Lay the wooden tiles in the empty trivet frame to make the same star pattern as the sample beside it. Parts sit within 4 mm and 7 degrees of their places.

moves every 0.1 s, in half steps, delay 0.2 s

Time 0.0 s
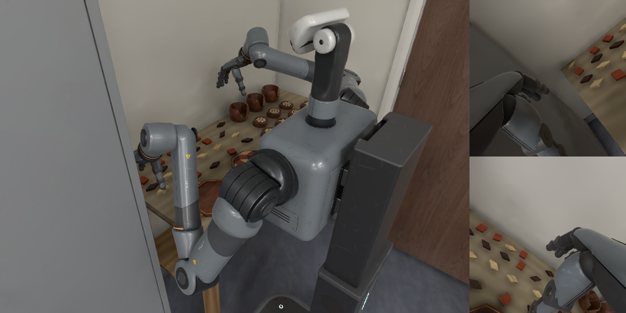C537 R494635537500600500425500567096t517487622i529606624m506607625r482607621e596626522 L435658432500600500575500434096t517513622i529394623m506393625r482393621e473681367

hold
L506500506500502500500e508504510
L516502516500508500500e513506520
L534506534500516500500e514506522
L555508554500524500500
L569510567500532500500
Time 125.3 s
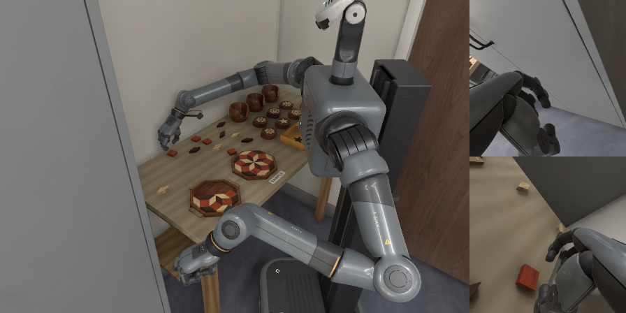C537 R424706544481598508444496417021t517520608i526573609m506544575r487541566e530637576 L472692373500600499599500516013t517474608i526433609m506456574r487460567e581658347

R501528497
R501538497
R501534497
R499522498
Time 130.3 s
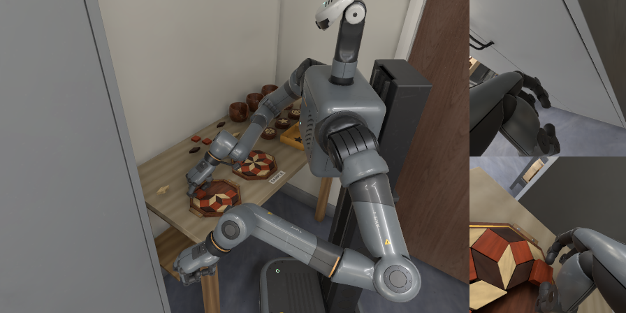C537 R462711473483598514423496437015t517524608i526567609m506544564r487542557e536667558 L472692373500600499599500516013t517474608i526433609m506456574r487460567e581658347

R502508499
R500506500
hold
R499500498
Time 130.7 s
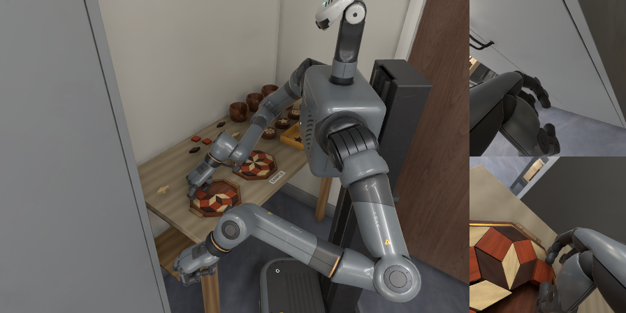C537 R462713472483598514423496437015t517524608i526567609m506544564r487542557e536668558 L472692373500600499599500516013t517474608i526433609m506456574r487460567e581658347

hold
hold
hold
Rt501504498i500496499
Rt499500500i500499500
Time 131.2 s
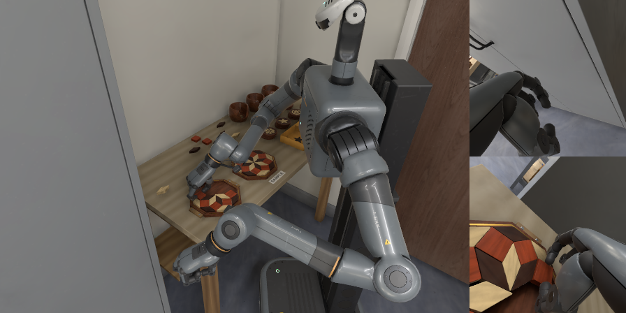C537 R462713472483598514423496437015t517524608i526567609m506544564r487542557e536668557 L472692373500600499599500516013t517474608i526433609m506456574r487460567e581658347

Rt500499500i500501500
Rt500498500i500502500
Rt500497500i500504500m500500501
Rm500499505r500499504
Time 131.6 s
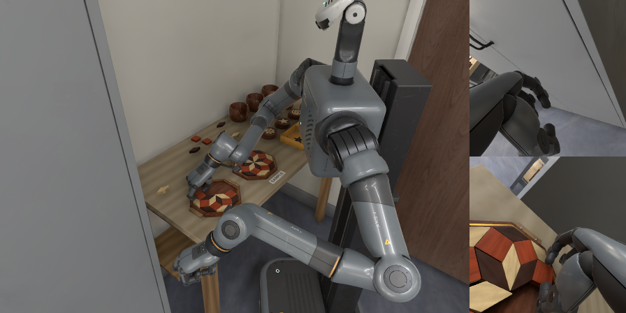C537 R462713472483598514423496437016t517523608i526568609m506544564r487542557e536668557 L472692373500600499599500516013t517474608i526433609m506456574r487460567e581658347

Rt500499500m500499507r500498506
Rm500499507r500498506
Rm500501506r500500505
Rr500500504
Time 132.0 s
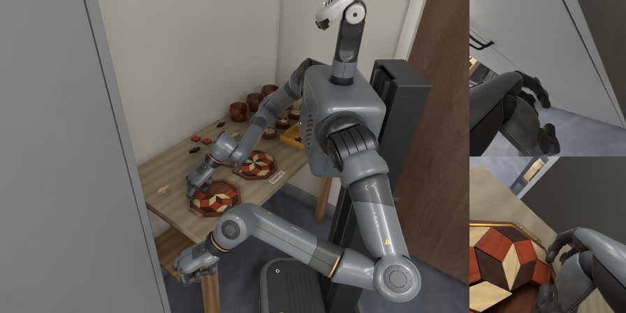C537 R462713472483598514423496437019t517521608i526571609m506543571r487540563e536668557 L472692373500600499599500516013t517474608i526433609m506456574r487460567e581658347

hold
hold
R500488500500498500500t500501500
R496476502499494498500e483482511
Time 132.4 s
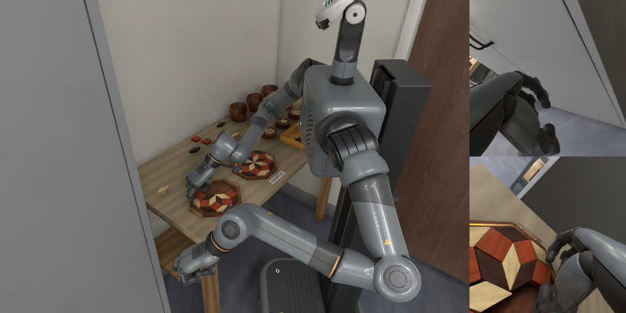C537 R462713472483598514423496437020t517521608i526571609m506544574r487540566e536668557 L472692373500600499599500516013t517474608i526433609m506456574r487460567e581658347

R479466507497484495500
R459464513496474493500
R441472517495468491500
R431486520494466489500
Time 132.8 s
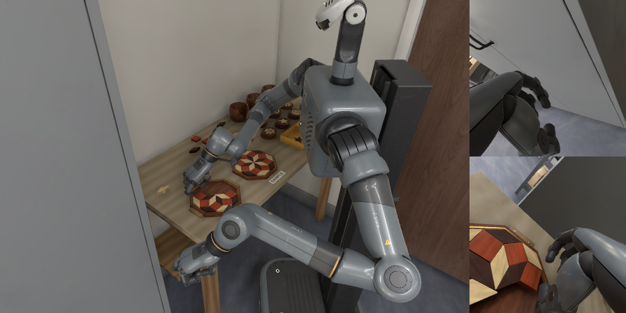C537 R457706473485598511430497428019t517522608i526571609m506544574r487540566e531661561 L472692373500600499599500516013t517474608i526433609m506456574r487460567e581658347

R427494520494466489500
R427498520495468491500
R428502519495468491500
R428506519496468489500
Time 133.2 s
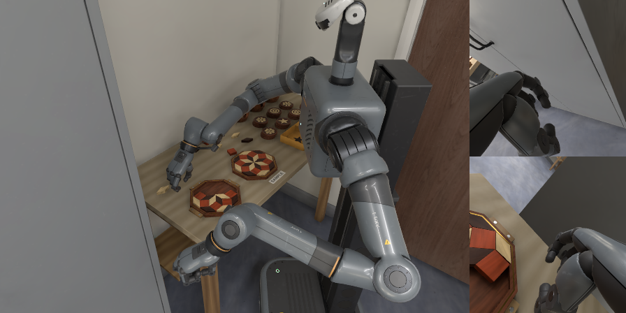C537 R442704478490599504450498413019t517522608i526571609m506544574r487540566e519649561 L472692373500600499599500516013t517474608i526433609m506456574r487460567e581658347

R428508519496468489500
R434510516497468490500
R449510512499476494500
R470506507500484496500
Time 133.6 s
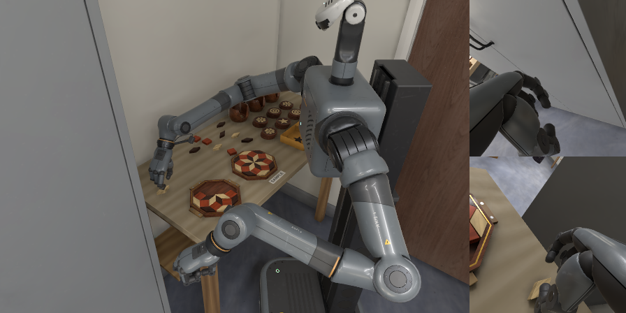C537 R427706482498600500472499404019t517522608i526571609m506544574r487540566e507644551 L472692373500600499599500516013t517474608i526433609m506456574r487460567e581658347

R487504505
R496500502500498500500
hold
hold
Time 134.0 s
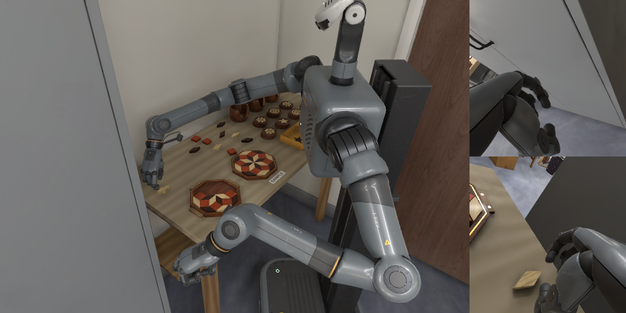C537 R423707482500600499479499402019t517522608i526571609m506544574r487540566e503643545 L472692373500600499599500516013t517474608i526433609m506456574r487460567e581658347

R504508500
R509516500
R509528500
R509536500501500502500
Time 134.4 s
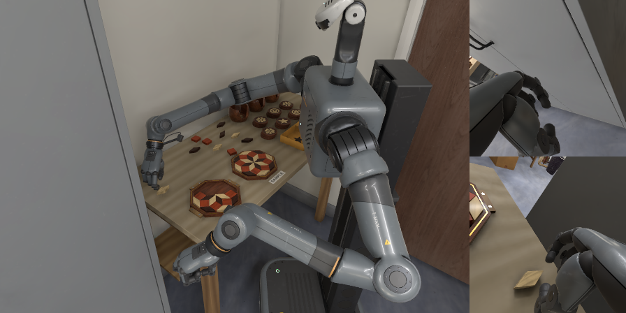C537 R424709482500600499479499402019t517522608i526571609m506544574r487540566e504644545 L472692373500600499599500516013t517474608i526433609m506456574r487460567e581658347

R506534499
R504524500
hold
hold
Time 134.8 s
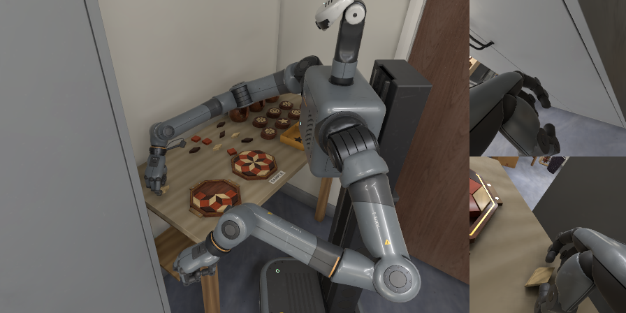C537 R425715482499600500479500402019t517522608i526571609m506544574r487540566e505646544 L472692373500600499599500516013t517474608i526433609m506456574r487460567e581658347

R498500501t501502500i500497500
Rt500505500i499495500
Ri499495500
Ri500495500
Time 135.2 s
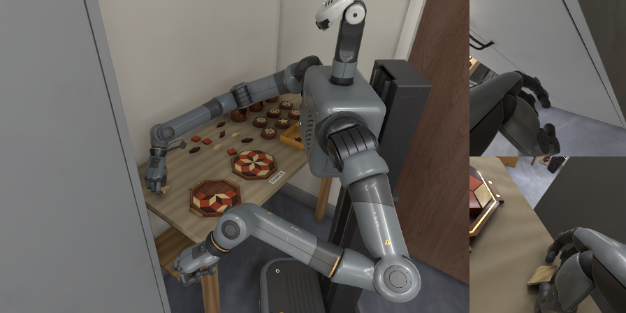C537 R425716482499600500479500402016t517524608i526568609m506544574r487540566e505647544 L472692373500600499599500516013t517474608i526433609m506456574r487460567e581658347

Ri499495500
Rt500502500i499495500
Rt500502500i499494500
Rt501501498i500498498
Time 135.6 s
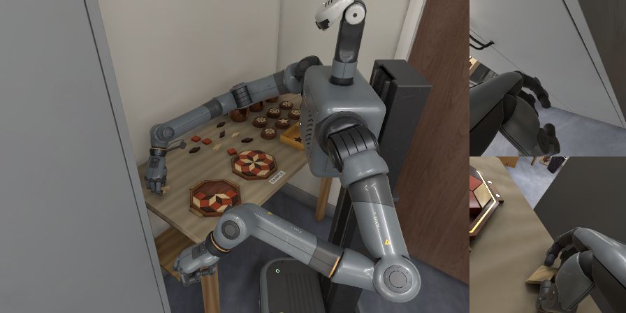C537 R425716482499600500479500402010t517527608i525563610m506544574r487540566e505647544 L472692373500600499599500516013t517474608i526433609m506456574r487460567e581658347

Rt501504497i500496496m500500497r500500498
Rt501507497i499494496r500500497
Rm500500497
Rt500507498i499492497m500500497r500500497
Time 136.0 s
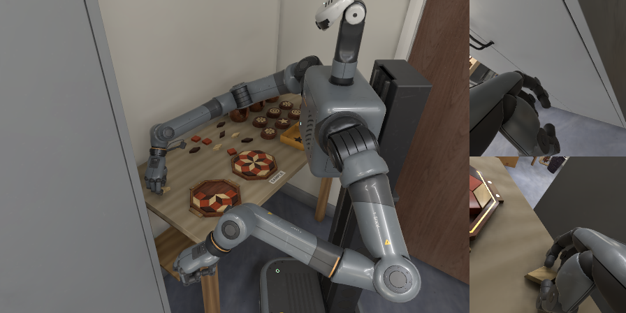C537 R425716482499600500479500402009t517528607i525562608m506544572r487540565e505647544 L472692373500600499599500516013t517474608i526433609m506456574r487460567e581658347

Rm500500497r500500497
Rt501507497m500500497r500500497
Rm500500497r500500497
R500500500
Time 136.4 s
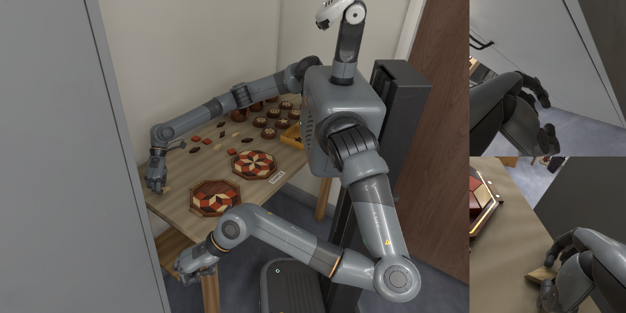C537 R425715482499600500479500402008t517528608i525561609m506544569r487540561e505647544 L472692373500600499599500516013t517474608i526433609m506456574r487460567e581658347

R500490500m500500497r500501497
R504476500500502500500
R518458499500512500500
R538450495500524500500m500501498r500501499
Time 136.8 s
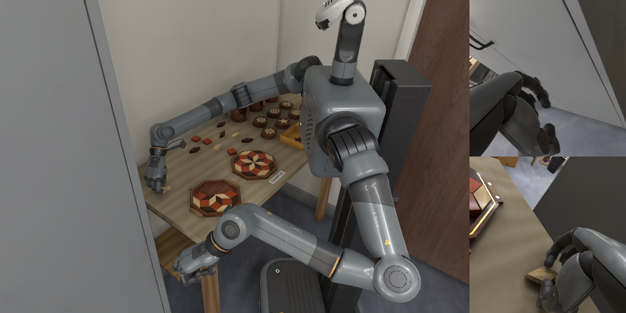C537 R425713482499600500479500402008t517528608i525562609m506544565r487541558e505646545 L472692373500600499599500516013t517474608i526433609m506456574r487460567e581658347

R562460493500532500500e541486574
R579478490500536500500
R586494489499536498500
R586500487499534498500
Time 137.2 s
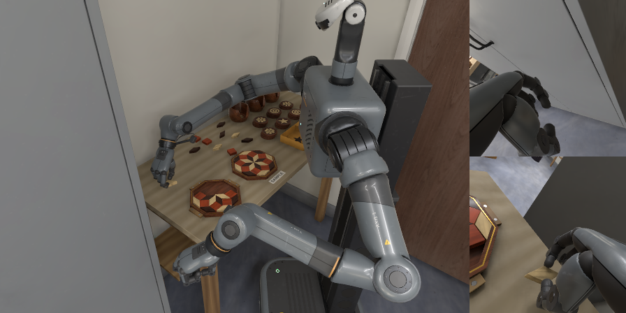C537 R437705481499600501458500409009t517528608i525562609m506545563r487542557e514644560 L472692373500600499599500516013t517474608i526433609m506456574r487460567e581658347

R588504486500534500500
R586508487500536500500
R580512488500534500500
R572516490498532501500
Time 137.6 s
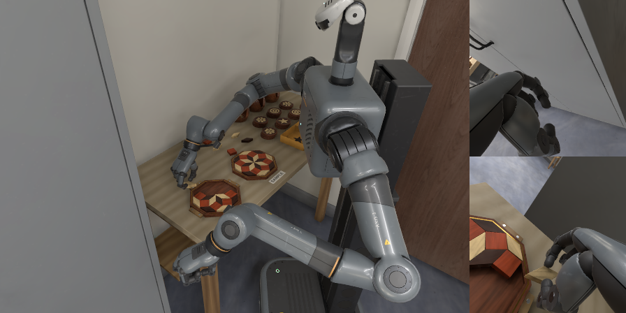C537 R453706479499600501439500421009t517528608i525562609m506545563r487542557e523647566 L472692373500600499599500516013t517474608i526433609m506456574r487460567e581658347

R552514492498524501500
R534510495500516500500
R515506498
hold
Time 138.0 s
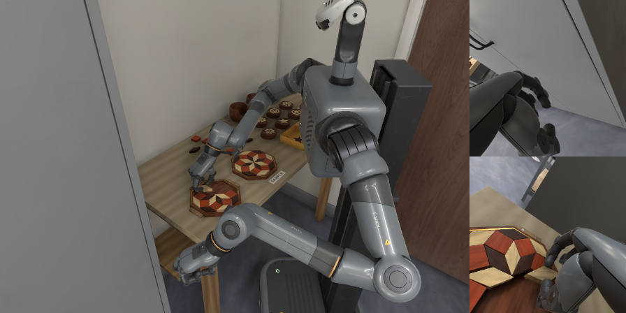C537 R468709477498600500423499437009t517528608i525562609m506545563r487542557e536657568 L472692373500600499599500516013t517474608i526433609m506456574r487460567e581658347

R500502500
hold
hold
R499504498499500498500
R499508498
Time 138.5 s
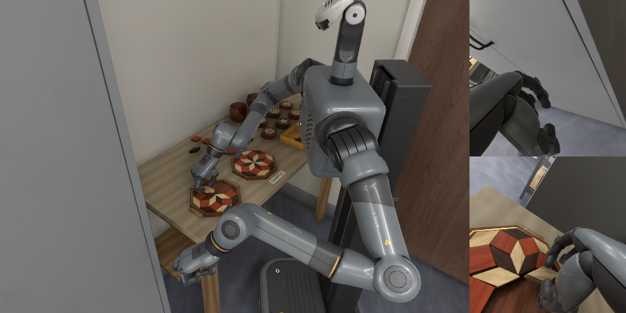C537 R468709477499600501422499437009t517528608i525562609m506545563r487542557e536657568 L472692373500600499599500516013t517474608i526433609m506456574r487460567e581658347

R500512500499498498500
R500514500
R501516497
R503512494
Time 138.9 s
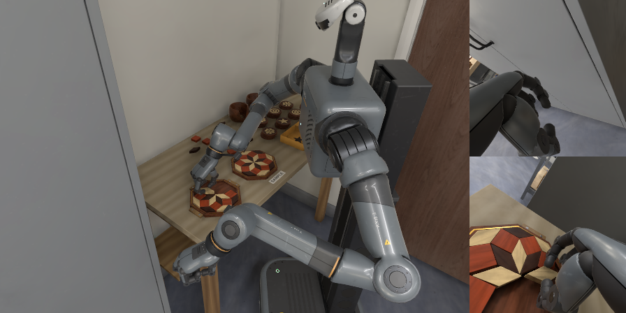C537 R468711476500600500423500436009t517528608i525562609m506545563r487542557e536658568 L472692373500600499599500516013t517474608i526433609m506456574r487460567e581658347

R502506495
hold
hold
hold
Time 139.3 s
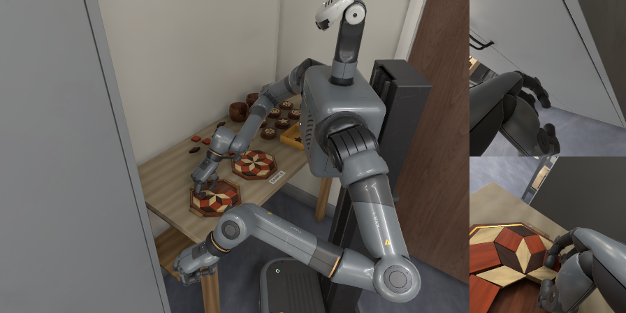C537 R469713475500600500423500436009t517528608i525562609m506545563r487542557e536659567 L472692373500600499599500516013t517474608i526433609m506456574r487460567e581658347

Rt500503499i500496498
Rt500499500i500499500
Ri500501500
Rt500498500i500502500
Rt500497500i500504500m500500501
Rt500499500i500504500m500499505r500499505
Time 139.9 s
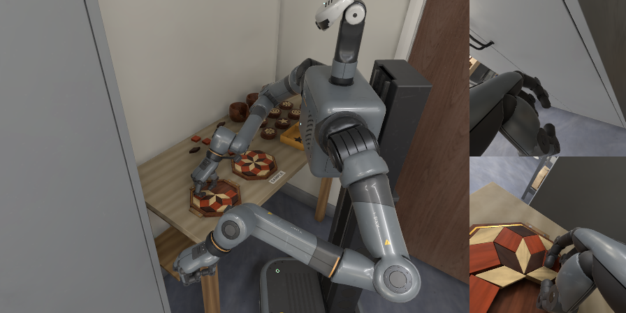C537 R468713475500600500423500436010t517527608i525562609m506545563r487542557e536659567 L472692373500600499599500516013t517474608i526433609m506456574r487460567e581658347

Rm500500506r500498506
Rm500500506r500498506
Rm500500506r500500505
Rm500499505r500500504
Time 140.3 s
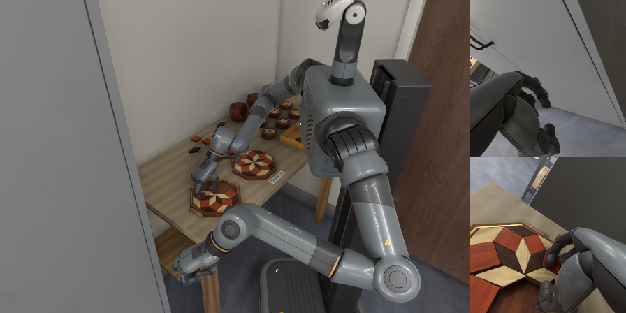C537 R468713475500600500423500436013t517526608i526566609m506544567r487541561e536659567 L472692373500600499599500516013t517474608i526433609m506456574r487460567e581658347

Rm500499504
hold
Rm500500501
R500494500
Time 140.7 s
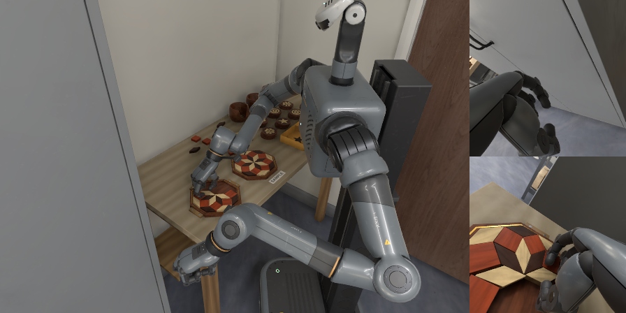C537 R468713475500600500423500436012t517526608i526566609m506543575r487540566e536659567 L472692373500600499599500516013t517474608i526433609m506456574r487460567e581658347

R500482500
R497468515500494500500t500496500i500505500
R488458541500488500500
R480462568500484500500
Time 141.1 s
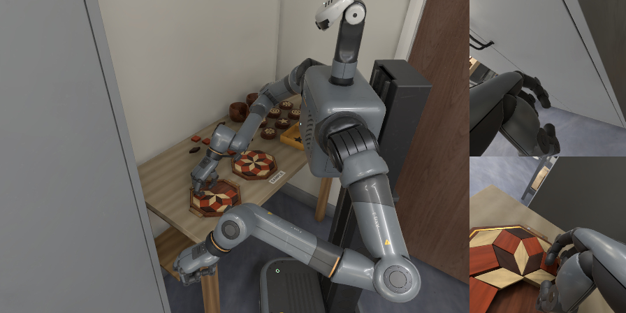C537 R468710477500600500424500435014t517525608i526567609m506544575r487540566e536657568 L472692373500600499599500516013t517474608i526433609m506456574r487460567e581658347

R474478590500482500500
R472492598499480498500
R471498601499480498500
R469500602500482500500
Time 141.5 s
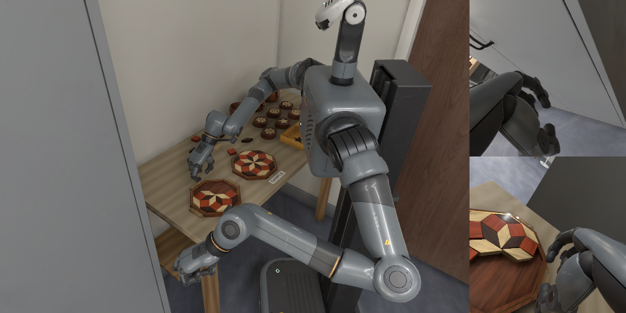C537 R463704494500600500433500425019t517522608i526571609m506544575r487540566e538641579 L472692373500600499599500516013t517474608i526433609m506456574r487460567e581658347

R470502603500482500500
R470500603500480500500
R471500601500480500500
R471502601501480497500
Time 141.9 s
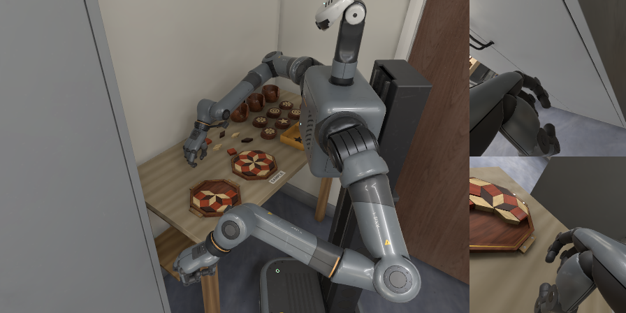C537 R457704514499600500443499418019t517522608i526571609m506544575r487540566e540630583 L472692373500600499599500516013t517474608i526433609m506456574r487460567e581658347

R471504601501480497500
R473506595500480500500
R475512587500482500500
R481512572500484500500
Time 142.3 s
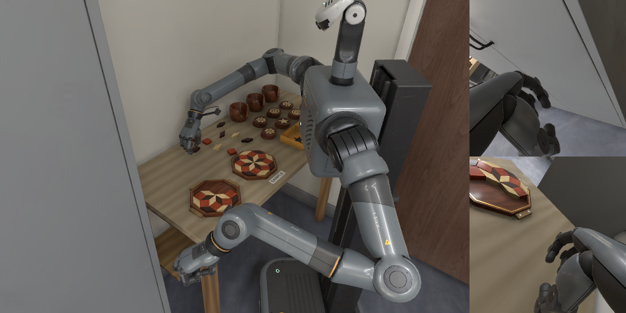C537 R450705538500600500457499410019t517522608i526571609m506544575r487540566e539628583 L472692373500600499599500516013t517474608i526433609m506456574r487460567e581658347

R486510549500490500500
R491506525
R498504508502498499500
hold
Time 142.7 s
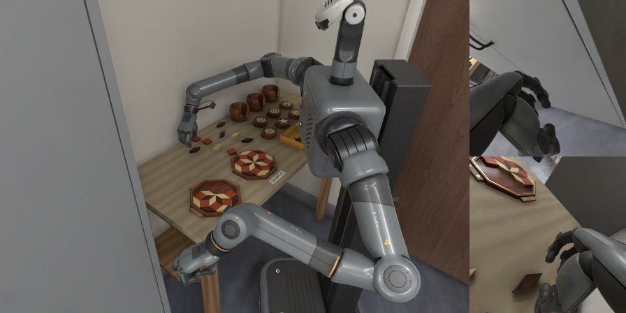C537 R447707550500600499464499407019t517522608i526571609m506544575r487540566e536631581 L472692373500600499599500516013t517474608i526433609m506456574r487460567e581658347

hold
hold
R504506500
R508514498501500502500
R511528499e503502501
